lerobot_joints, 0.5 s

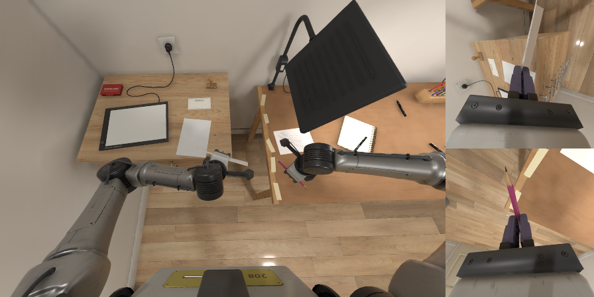R joints 91 63 -120 135 69 -69 36, 337 -270 205, 0 0 -100, 64 -77 0, 7. L joints 48 21 -77 134 18 -102 -21, 380 -2 256, 59 -21 -77, -73 27 -63, 2. Torso joints 408. Base. Camera 216 0 781, 36 0 -93, -1 -100 0
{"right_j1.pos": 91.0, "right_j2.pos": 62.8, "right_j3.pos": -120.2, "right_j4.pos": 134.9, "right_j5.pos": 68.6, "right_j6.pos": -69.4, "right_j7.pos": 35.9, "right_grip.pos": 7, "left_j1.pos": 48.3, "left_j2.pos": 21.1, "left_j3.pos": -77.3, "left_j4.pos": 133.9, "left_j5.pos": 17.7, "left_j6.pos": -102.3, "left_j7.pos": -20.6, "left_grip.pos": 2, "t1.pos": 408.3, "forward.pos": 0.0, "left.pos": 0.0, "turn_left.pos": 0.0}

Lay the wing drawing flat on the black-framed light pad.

{"right_j1.pos": 91.0, "right_j2.pos": 62.9, "right_j3.pos": -120.2, "right_j4.pos": 134.9, "right_j5.pos": 68.6, "right_j6.pos": -69.4, "right_j7.pos": 35.9, "right_grip.pos": 0, "left_j1.pos": 48.2, "left_j2.pos": 28.2, "left_j3.pos": -74.4, "left_j4.pos": 134.9, "left_j5.pos": 19.3, "left_j6.pos": -98.3, "left_j7.pos": -21.6, "left_grip.pos": 0, "t1.pos": 408.3, "forward.pos": 0.0, "left.pos": -0.6, "turn_left.pos": 0.0}
